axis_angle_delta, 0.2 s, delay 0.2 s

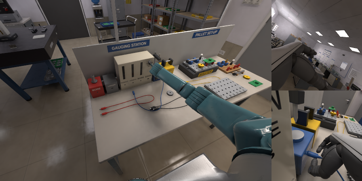R 652 -446 42, 48 -4 -88, -8 -100 0, 12, tips 17 28 106, 18 66 108, 6 44 73. L 143 417 633, 99 12 -4, 10 -92 -37, 96, tips 15 12 123, 21 -106 124, 4 -106 125. Base. Head -22 45. Camera 134 -31 543, 66 -27 -71, -38 -93 0

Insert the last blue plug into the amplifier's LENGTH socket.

right position: -3.4 4.4 2.9; rotation: -0.14 -0.96 -0.22 5.5; gripper: 1.2; thumb: 0.0 0.0 0.0; index: 0.0 0.0 0.0; middle: 0.0 0.0 0.1
left position: 0.0 0.0 0.0
base: 0.0 0.0 0.0
